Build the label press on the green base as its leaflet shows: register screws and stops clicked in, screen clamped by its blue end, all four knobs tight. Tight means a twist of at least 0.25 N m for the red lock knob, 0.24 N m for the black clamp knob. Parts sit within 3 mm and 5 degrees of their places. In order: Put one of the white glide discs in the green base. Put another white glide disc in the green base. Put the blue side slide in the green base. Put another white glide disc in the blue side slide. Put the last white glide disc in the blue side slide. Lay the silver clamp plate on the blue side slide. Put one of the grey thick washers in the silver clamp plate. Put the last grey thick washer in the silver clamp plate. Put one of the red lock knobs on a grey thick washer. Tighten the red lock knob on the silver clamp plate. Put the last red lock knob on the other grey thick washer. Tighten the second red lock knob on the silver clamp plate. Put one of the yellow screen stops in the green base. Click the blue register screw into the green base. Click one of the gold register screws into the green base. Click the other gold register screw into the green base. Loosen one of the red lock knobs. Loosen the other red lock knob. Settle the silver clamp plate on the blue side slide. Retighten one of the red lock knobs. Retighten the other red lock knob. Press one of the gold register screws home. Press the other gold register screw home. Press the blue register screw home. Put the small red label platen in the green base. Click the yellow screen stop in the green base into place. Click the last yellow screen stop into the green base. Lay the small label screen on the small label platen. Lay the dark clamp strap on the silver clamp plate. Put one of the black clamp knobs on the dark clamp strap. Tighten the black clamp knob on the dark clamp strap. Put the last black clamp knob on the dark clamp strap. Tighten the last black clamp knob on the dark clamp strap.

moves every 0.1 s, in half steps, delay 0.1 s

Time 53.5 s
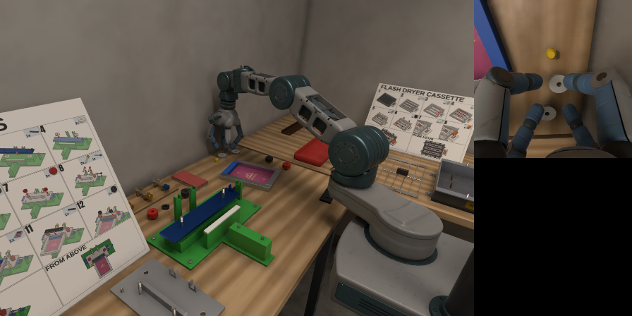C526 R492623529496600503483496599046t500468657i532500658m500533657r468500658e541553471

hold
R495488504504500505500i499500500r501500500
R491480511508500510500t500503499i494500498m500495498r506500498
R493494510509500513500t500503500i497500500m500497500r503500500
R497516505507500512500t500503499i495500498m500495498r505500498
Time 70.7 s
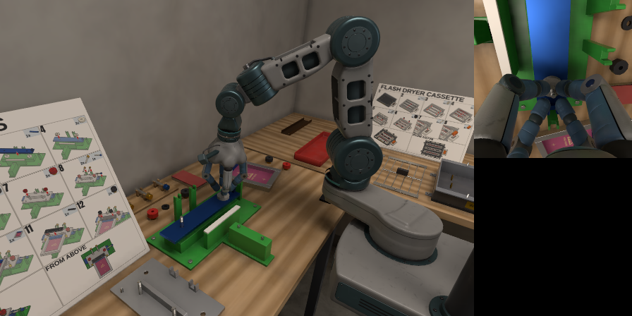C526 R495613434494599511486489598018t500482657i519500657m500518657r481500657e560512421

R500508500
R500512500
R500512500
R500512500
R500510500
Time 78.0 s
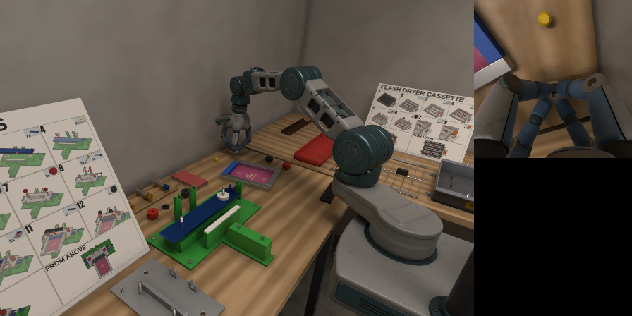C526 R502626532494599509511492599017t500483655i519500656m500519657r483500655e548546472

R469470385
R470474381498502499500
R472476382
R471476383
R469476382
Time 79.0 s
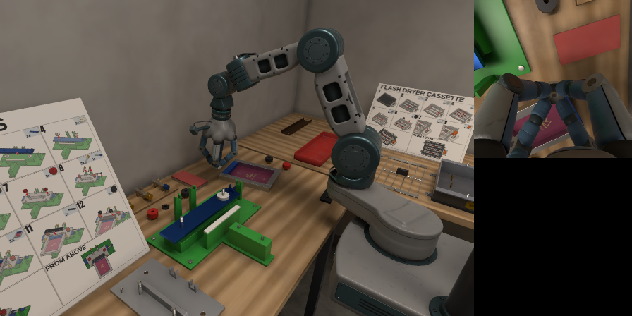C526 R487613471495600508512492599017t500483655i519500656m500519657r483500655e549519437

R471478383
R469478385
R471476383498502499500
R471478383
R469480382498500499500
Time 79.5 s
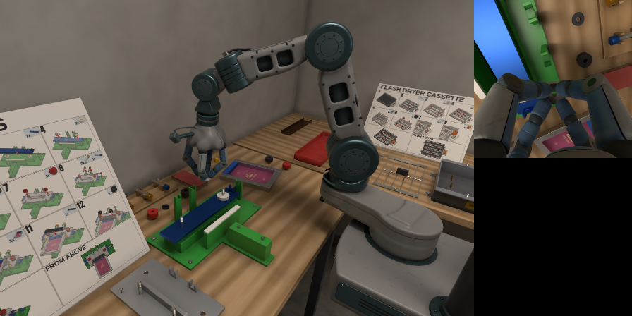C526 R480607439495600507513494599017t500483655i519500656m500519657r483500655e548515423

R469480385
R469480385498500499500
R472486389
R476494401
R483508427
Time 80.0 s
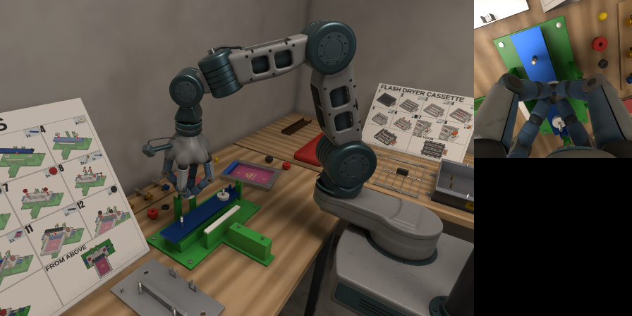C526 R472602408496600506514494599017t500483655i519500656m500519657r483500655e544514410

R489518455
R494516480
hold
hold
hold
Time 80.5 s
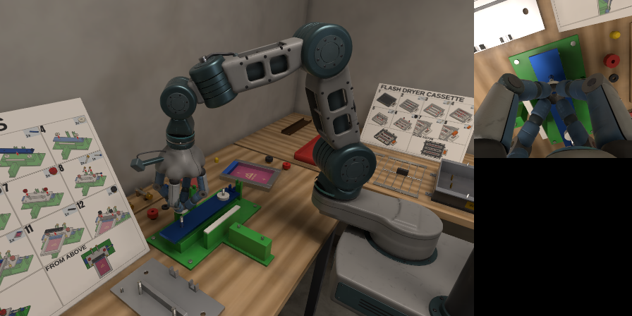C526 R470605400496600506513494599017t500483655i519500656m500519657r483500655e540515405

hold
R498508499
R499516497
R499520497
R501516498
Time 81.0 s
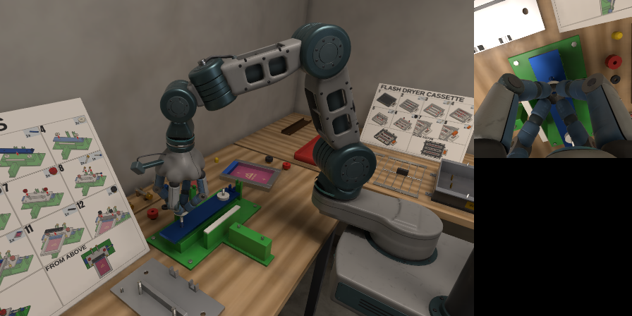C526 R470607400496600506514494599017t500483655i519500656m500519657r483500655e539516405

R500512500
R500508500e497504508
hold
hold
R500500500
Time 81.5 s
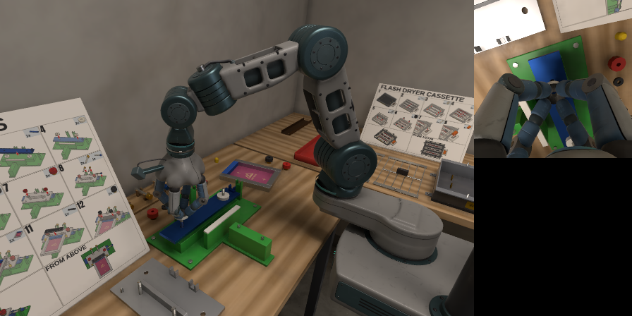C526 R470609399496600506513494599017t500483655i519500656m500519656r483500655e538516405

hold
hold
R501502503
R500506500
R500508500
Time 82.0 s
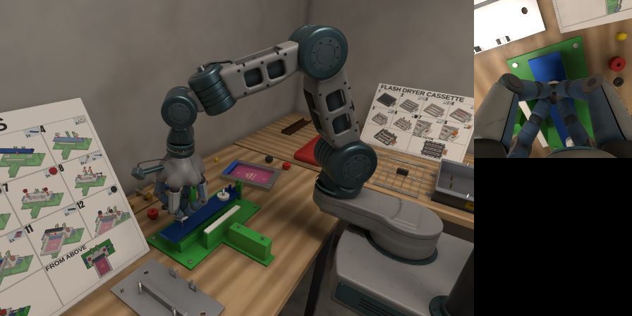C526 R470610400496600506513494599017t500483655i519500656m500519657r483500655e538516406

R500508500
R502508501
R502508501
hold
R500502500
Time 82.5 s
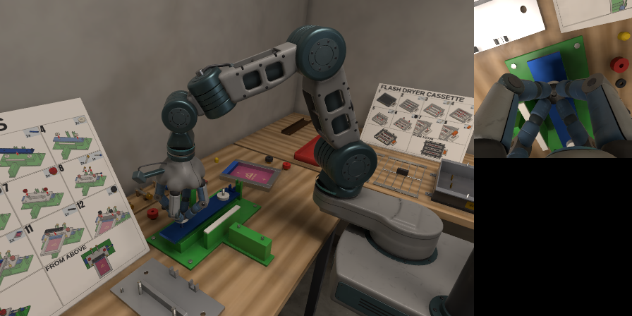C526 R470612400496600506513494599017t500483655i519500656m500519656r483500655e537517405

hold
hold
R500512500
R500524500
R500528500
R500522500
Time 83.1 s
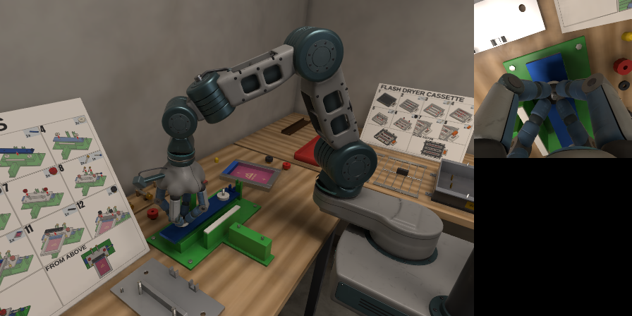C526 R470616400496600506513494599017t500483655i519500656m500519657r483500655e536517405

R500512500
R500504500
hold
hold
Rt500503499i489500495m500489495r509500496
Rt500498500i496500497m500496497r502500498
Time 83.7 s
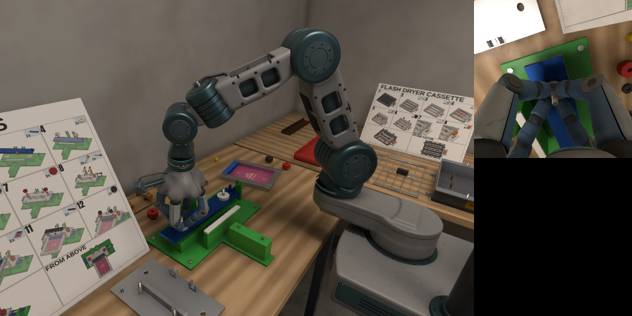C526 R470618400496600506513494599017t500483655i519500656m500519656r483500655e535518405

Rt500493502i504500500m500503500r494500501
Rt500492502i507500501m500507501r492500502
Ri508500502m500508502r492500502
Rt500497501m500505501
Ri502500501r498500501
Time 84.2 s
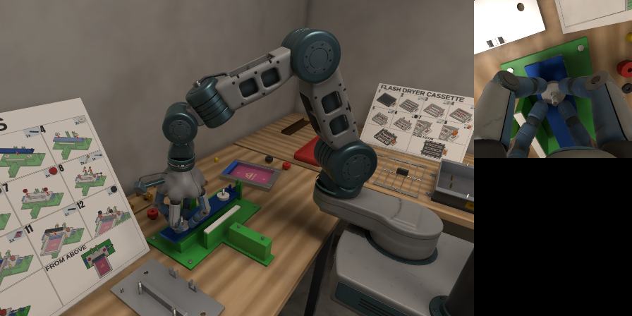C526 R470618400496600506513494599030t500475657i525500657m500525657r475500657e535518405

hold
R500490500t500499500i501500500m500501500r499500500
R499472497
R499460480500498500500t500499500
R497460450498494499500
R492474421498486496500
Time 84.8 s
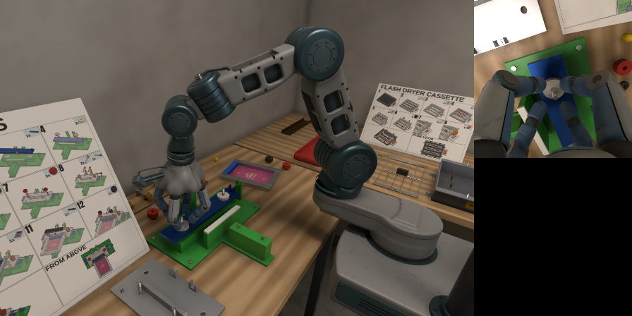C526 R470613398496600506513495599034t500474657i526500657m500526657r474500657e537517405

R489492400496478495500
R488508390496474495500
R489516388495474497500
R490524394495476497500
R491528406497480498500
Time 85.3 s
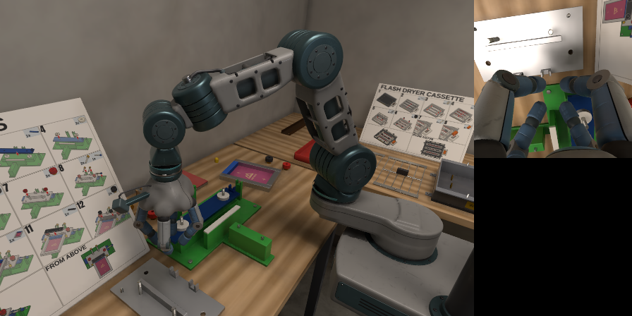C526 R468611372499600502494498600034t500474657i526500657m500527657r474500657e531519393

R493530429497486498500
R497532457
R499526480
R500514493
hold
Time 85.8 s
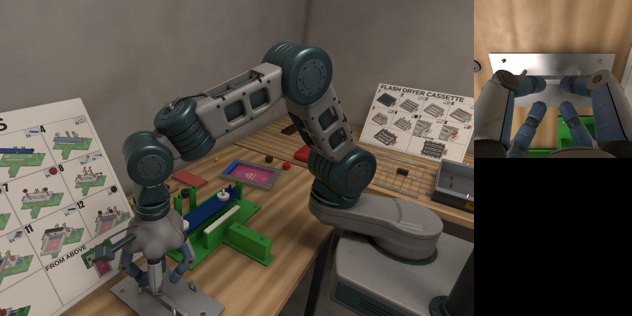C526 R466619356501600501483500599034t500474657i526500657m500527657r474500657e525523383

hold
hold
hold
R502516501
R502534501
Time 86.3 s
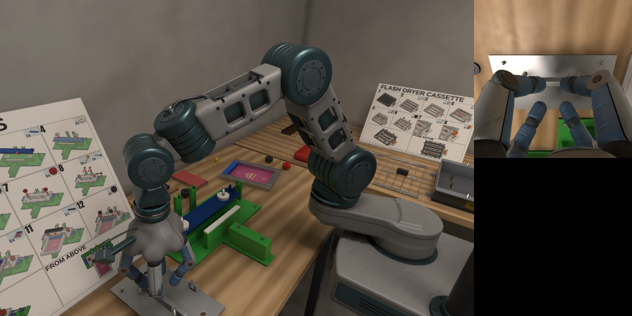C526 R466620355500600500483500599034t500474657i526500657m500527657r474500657e525523383

R500540500
R500536500
R500528500
R502520501
R500512500
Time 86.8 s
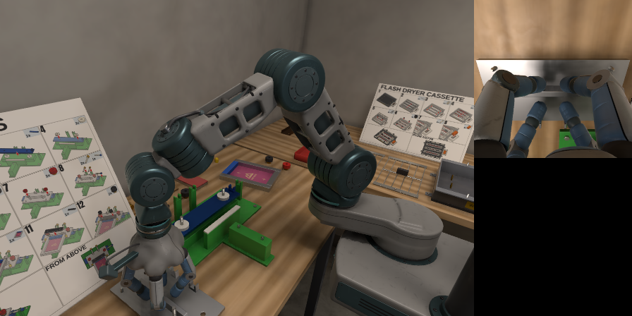C526 R466629355501600500483500599034t500474657i526500657m500527657r474500657e522526382

R500508500
hold
hold
Rt500505500i495500500m500496500r505500500
hold
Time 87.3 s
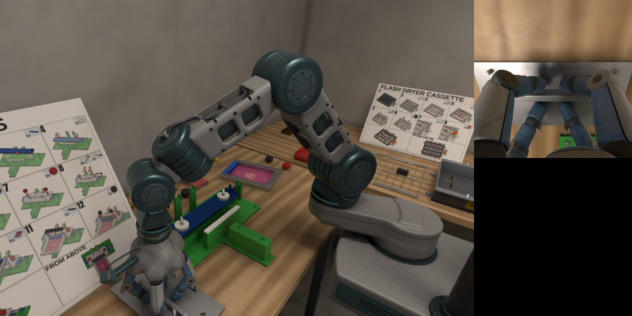C526 R466631355500600500483500599034t500474657i526500657m500527657r474500657e521527382

Rt500505500m500496500
Rt500505500i495500500m500496500r505500500
Rt500505500i495500500m500496500r505500500
Rt500505500i495500500m500496500r505500500
Rt500499500i499500500m500496500r502500500
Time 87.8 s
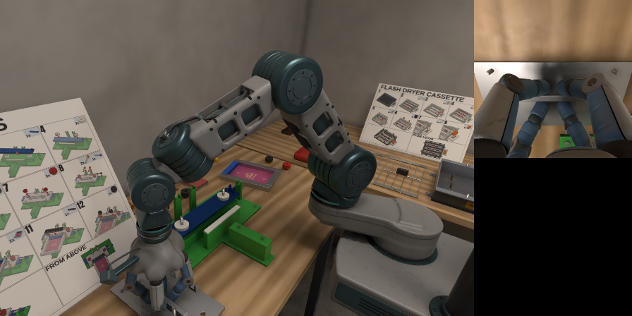C526 R466631355500600500483500599021t500481658i520500658m500521657r480500657e521527382

Ri501500500m500498500r500500499
Rt500512494i484500492m500486493r516500492
Rt500523488i470500482m500473483r530500482
Rt500528482i461500471m500464473r538500472
Rt500522487i469500479m500471480r530500480
Rt500518490i474500483m500476485r526500484
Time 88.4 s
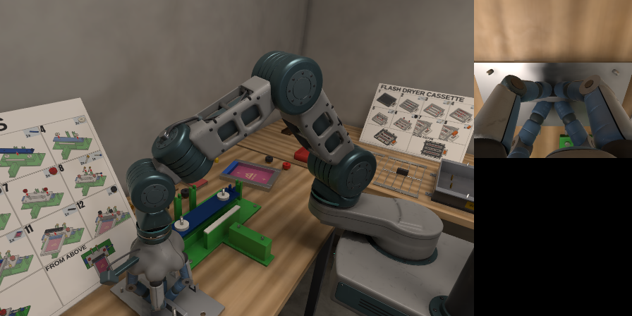C526 R466631355500600500483500599013t500484657i516500657m500516656r484500656e521527382

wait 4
R501496503
hold
hold
Ri474499483
Rt500521488i470499480m500472481r530499480
R500492500t500524485i465499475m500467476r535499475
R500474500t500525484i464499473m500465474r536499473
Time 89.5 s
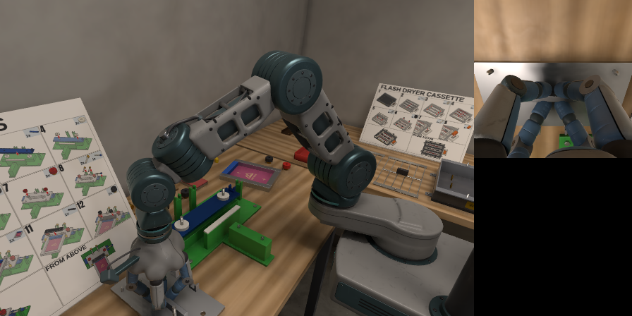C526 R466631356500600500483500599013t500484657i516500657m500516656r484500656e521527382

R502450504499498502500i464499473r536499473
R511426524499484502500i464499473r536499473
R521412549500466500500
R527422572501444498500
R534440584501428498500
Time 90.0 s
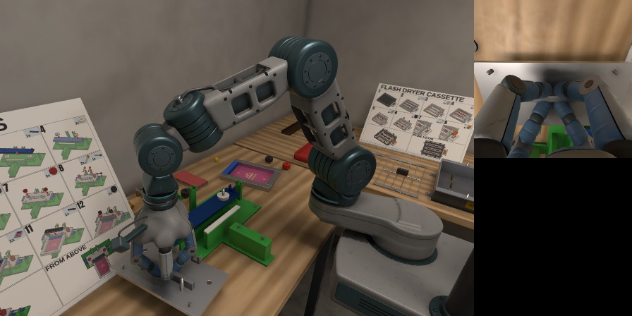C526 R469615362499600499466500594012t500484656i515500656m500516656r484500656e528521388

R535456587501420498500
R534464584500418500500
R533472581500418500500
R532476583501420498500
R535478587501420498500
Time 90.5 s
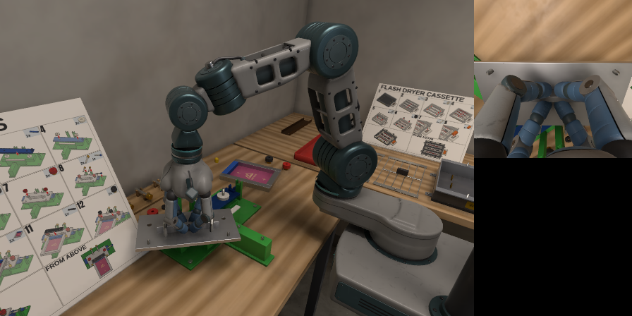C526 R478606385499600499412500547012t500485656i515500656m500516656r484500656e542515403

R535478589501420498500i464499473r536499473
R538480596501428498500i464499473r536499474e547496552
R536486595500442500500i464499473r536499474
R529502573500466500500i464499473r536499474
R518512545i464499473r536499474
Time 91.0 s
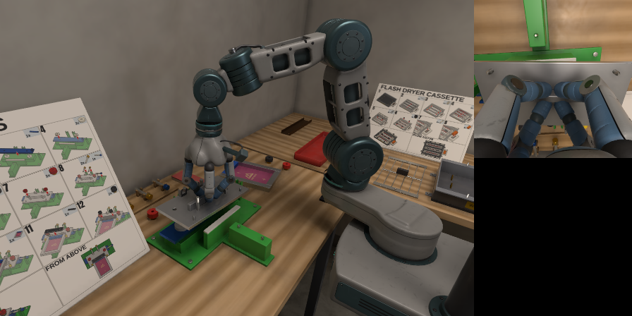C526 R487602410500600499401500486012t500485656i515500656m500516656r484500656e553513417

R508512517503498499500i464499473r536499474
R503502507i464499473r536499474
Ri464498473r536498474
Ri464498473r536498474
Ri464498473r536498474
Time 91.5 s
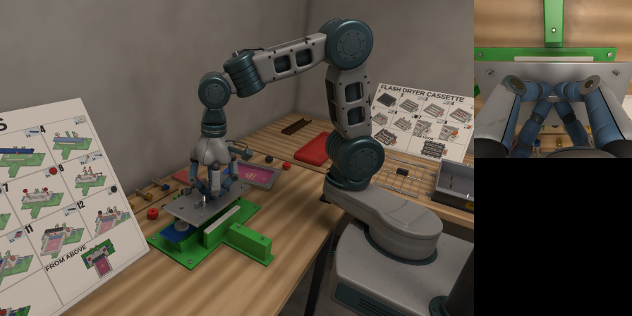C526 R488605413500600500401500484012t500485656i515500656m500516656r484500656e555513419

Ri464498473r536498474
Ri464498473r536498474
R501496498i464498473r536498474
Ri464498473r536498474
Ri464498473r536498474
R500496500i464498473r536498474
Ri464498473r536498474
R500500500501500503500i464498473r536498474
R501506498504498505500i464498473r536498473
R501508498504498505500i464498473r536498473
R501506498t500524485i464498473r536498473
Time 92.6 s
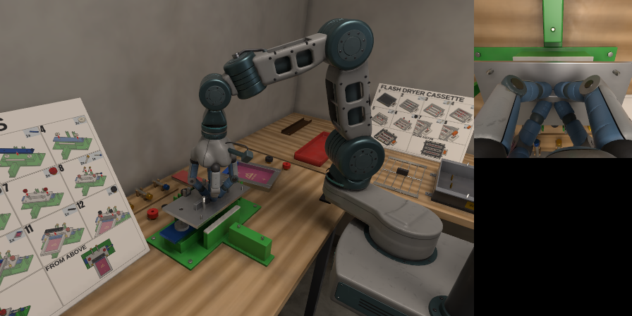C526 R488606413499600501401499483012t500485656i515500656m500516656r484500656e555513418

R502506501502500501500i464498473r536498474
R500504500i464498473r536498474
R501500498i464498473r536498473
Ri464498473r536498473
Ri464498473r536498473
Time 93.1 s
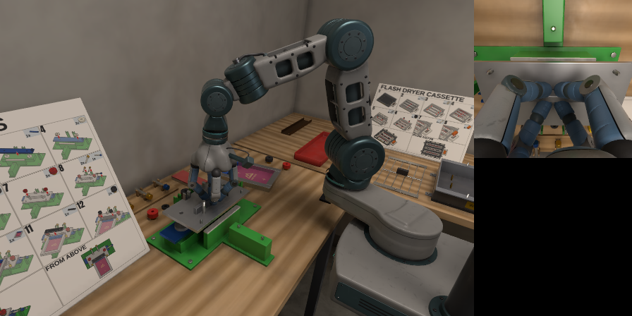C526 R488608413498600502402498483012t500485656i515500656m500516656r484500656e555513418

Ri464498473r536498473
Ri464498473r536498473
R500498500i464498473r536498473
R500500500i464498472r536498473
R500502500i464497472r536497473
R501504498i464497473r536497473
R501504498i464497473r536497473
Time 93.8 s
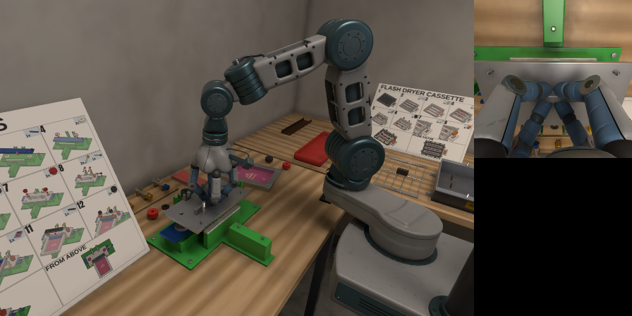C526 R488609413498600502402498483012t500485656i515500656m500516656r484500656e555513418

R500504500i464497473r536497473
R500502500i464497473r536497473
Ri464497473r536497473
Ri464497473r536497473
Ri464497473r536497473
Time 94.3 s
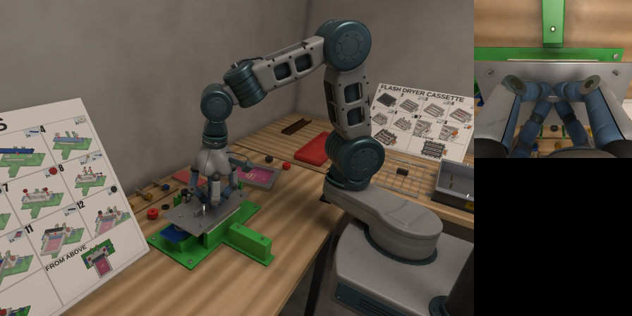C526 R488611413498600502402498483012t500485656i515500656m500516656r484500656e554514418

Ri464497473r536497473
R502500501i464497473r536497473
R502508501i464497473r536497473
R500514500i464497473r536497473
R500512500i464497473r536497473
R501506498i464497473r536497473
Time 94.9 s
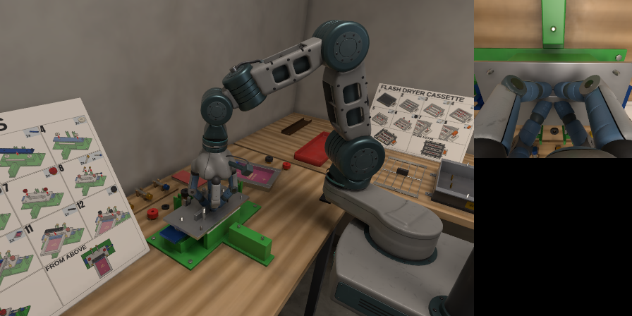C526 R488614413498600502402498483012t500485656i515500656m500516656r484500656e553514418

Ri464497472r536497473
Ri464497472r536497473
R502496501i464497472r536497473
Ri464497473r536497473
Ri464497473r536497473
R500500500t500519489i471498481m500473482r529497481
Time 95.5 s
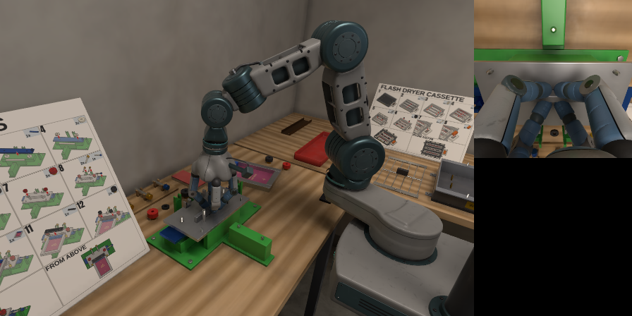C526 R488615413498600502402498483012t500485656i515500656m500516656r484500656e552514418

Rt500507497i490499495m500490495r510499495
Rt500499500i501500500m500501500r499500500
Rt500497500i503500500m500503500r497500500
Rt500495500i504500500m500505500r495500500
R500500500t500494500i506500500m500506500r494500500
Rt500494500i507500500m500507500r494500500
Rt500497500i504500500m500503500r497500500
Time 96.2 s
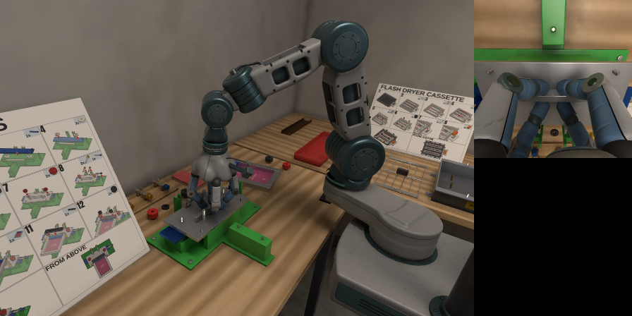C526 R488615413497600502402498483024t500478657i521500657m500522657r479500657e552514418

Rm500501501
hold
R500496500
R501476498
R501456491
R502446461498500499500
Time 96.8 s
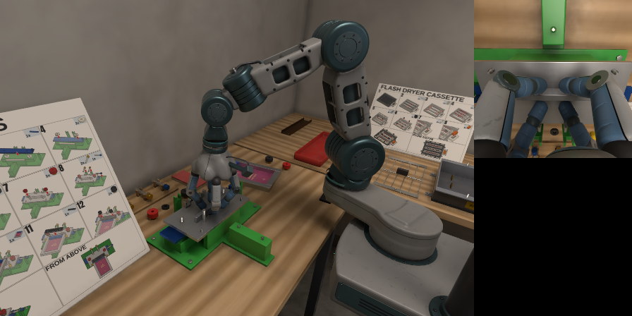C526 R488613413497600502402498483031t500475657i525500657m500525658r476500657e553514418

R503448426498500496500
R504468402498500496500t500500501
R503492400498500496500
R504516424
R502530456498500499500
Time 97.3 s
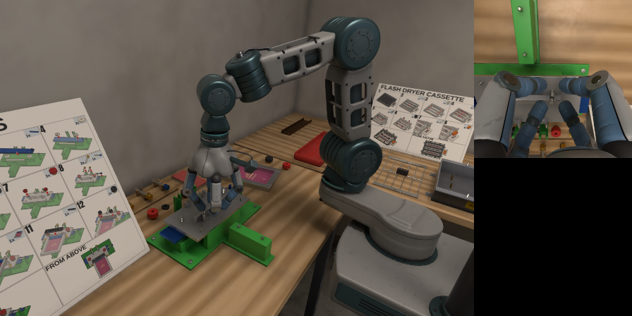C526 R489603394499600501401500483031t500475658i525500657m500525658r476500657e555512412

R502522482
hold
R502500501
hold
hold
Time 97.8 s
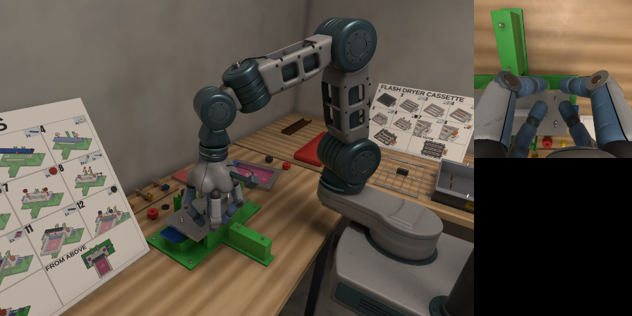C526 R490607388500600500401500483031t500475658i525500657m500525658r476500657e552513410

hold
R500500500t500497501i505500502m500503501r495500502
Rt500480505i526500506m500520505r474500506
Rt500459505i556500504m500544506r444500504
Rt500445500i577500490m500556501r422500490
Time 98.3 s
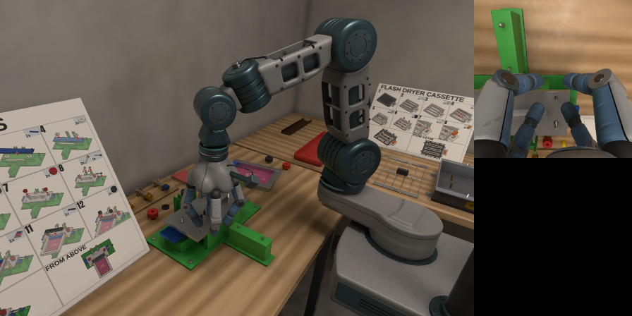C526 R490607388500600500401500483054t500462662i539500662m500536661r461500662e552513410

Rt500453495i566500482m500550495r434500482
Rt500472494m500530493
Ri517500489r481500488
Ri512500491r488500490
Ri510500491r490500492
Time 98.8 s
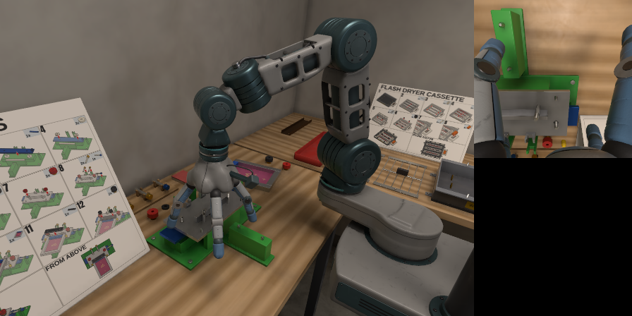C526 R490607388500600500401500483160t500407658i615500646m500592658r384500645e552513410

R500496493t500512500m500489500
R500486481m500488500
R503490459500502500500t500510499m500489499
R503506433500506500500t500510499m500490499
R504524410500514500500t500511500m500489500
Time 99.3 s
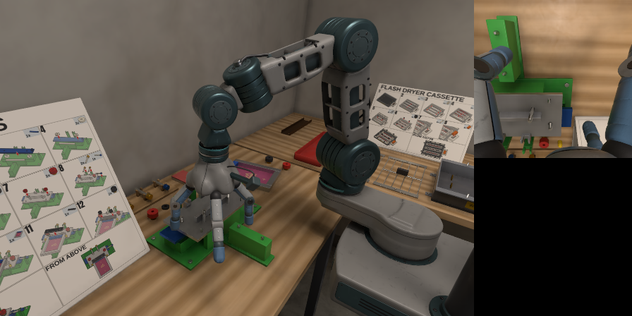C526 R490606382500600500401500484141t500420658i624500638m500580657r376500639e552513408

R504536398500522500500t500512500m500488500
R506542395500528500500t500512500m500487500
R506544392499530502500t500512500m500488500
R506544392499532502500t500512500m500488500
R506546395497532501500t500512500m500488500
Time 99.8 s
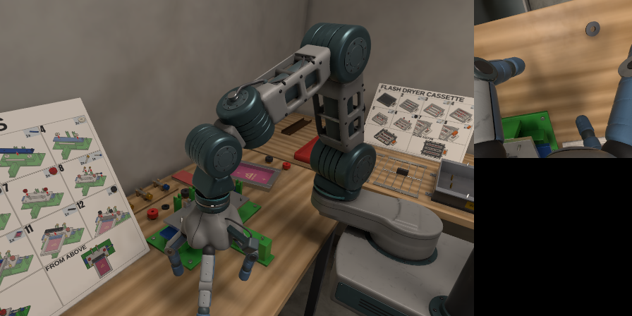C526 R492616354500600501400500508104t500439658i624500638m500562657r376500638e544515393

R505548401498526499500t500512500m500488500
R505548411500520500500t500512493m500488499
R504546431499512502500t500512483m500488490e477528447
R503542459t500512474m500488482e483526468
R500530481497502501500t500512478m500487472
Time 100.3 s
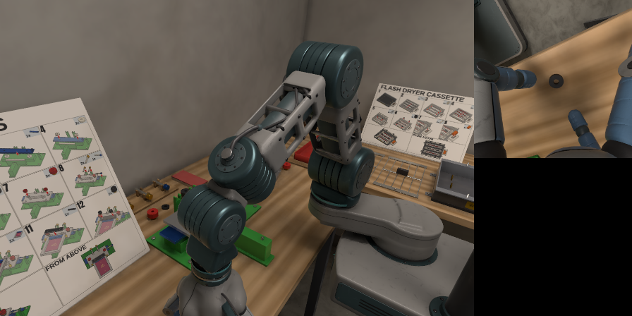C526 R493629331500600501404500527064t500460645i624500638m500543652r376500638e535522374

R500514493t500511487m500489479
Rt500510495m500490487
Rt500506499m500490496
Rt500504499m500499497
Rt500506496i498500502m500494494r502500502
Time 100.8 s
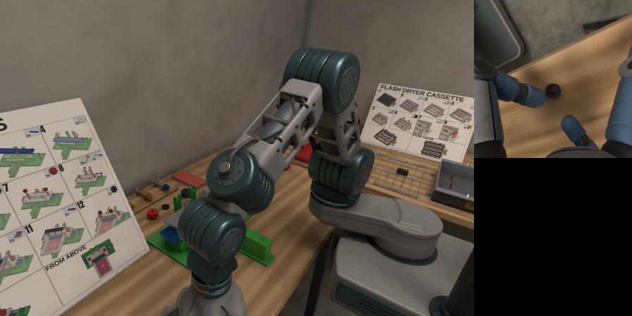C526 R493631330500600500404500527032t500476628i624500638m500527628r376500638e534524372

Rt500502499i499500500m500497498r500500499
Rt500503498i497500502m500492496r502500502
Rt500498502i501500499m500499503r499500499
Rt500500501i499500500m500500501r500500499
Rt500498502i502500498m500502503r499500499
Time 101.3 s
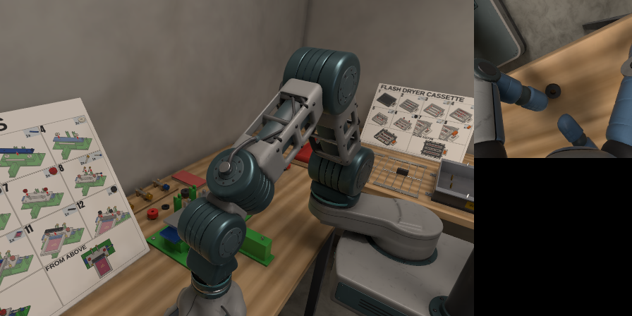C526 R493631330500600500404500527024t500479626i622500640m500522625r377500639e534524372

Rm500501502r499500499
hold
R500502500
R499512502
R499522502
R500526500
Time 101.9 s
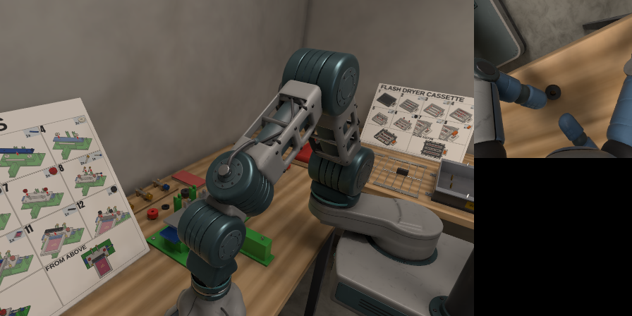C526 R493633330500600500404500527027t500477627i624500638m500523627r376500638e533524372

R500524500
R502518501
R502512501
R500514500
R500518500
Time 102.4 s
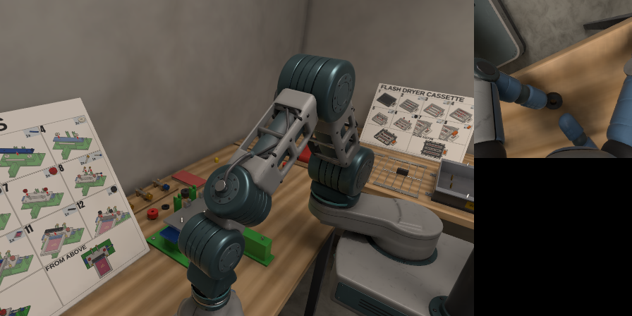C526 R493638330500600500404500527027t500477627i624500638m500523627r376500638e531526370

R500518500i499500501
R502520501i498500502
R501520503i498500502
Rt500505500i496500504m500495500
Ri496500504
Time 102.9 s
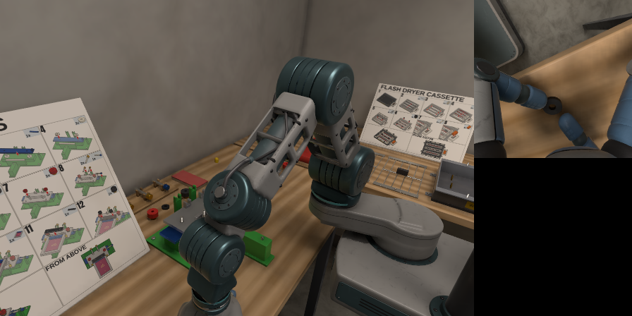C526 R493640330500600500404500527026t500478627i629500633m500523627r371500633e531527369

Rt500505500m500495500
Rt500505500m500495500
Rt500505500m500495500
Rt500500501m500499500
Rt500501499i494500506m500498498r506500506
